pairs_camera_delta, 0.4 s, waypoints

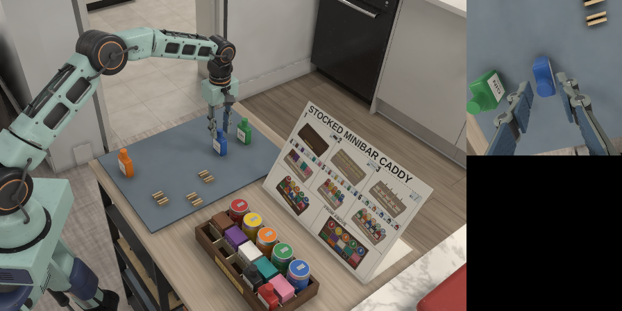R -42 -84 1467, -2 74 67, -82 38 -44, 36. Base. Camera 1909, 2 -74 -67

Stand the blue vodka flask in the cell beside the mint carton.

position x=+0 y=+0 z=+0 grip=-26 | base forward=-1 left=+0 turn_left=+0.0
